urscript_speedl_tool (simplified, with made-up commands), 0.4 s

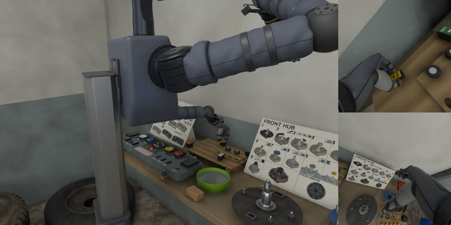R 387 54 861, 0 100 0, 91 0 41, 96, tips 15 -12 123, 21 106 124, 4 106 125, -13 107 122, -28 104 102. L 312 564 1358, 0 100 0, -89 0 -45, 9, tips 15 -30 124, 15 -64 125, 7 -44 71, -10 -40 63, -21 -39 57. Base. Camera 1492, -1 27 96, 100 3 0

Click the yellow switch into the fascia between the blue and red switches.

right: speedl(in_tool([0.000, 0.000, 0.000, 0.00, 0.00, 0.00]), a=5)
right: rq_move(0)
right: set_thumb([0.000, 0.000, 0.000])
right: set_index([0.000, 0.000, 0.000])
right: set_middle([0.000, 0.000, 0.000])
right: set_ring([0.000, 0.000, 0.000])
right: set_little([0.000, 0.000, 0.000])
left: speedl(in_tool([0.000, 0.000, -0.004, 0.00, 0.00, 0.00]), a=5)
left: rq_move(255)
left: set_thumb([0.000, 0.000, 0.000])
left: set_index([0.000, 0.002, -0.003])
left: set_middle([0.000, 0.000, -0.010])
left: set_ring([0.000, 0.000, -0.007])
left: set_little([-0.001, -0.001, -0.006])
set_base([0.000, 0.000, 0.000])
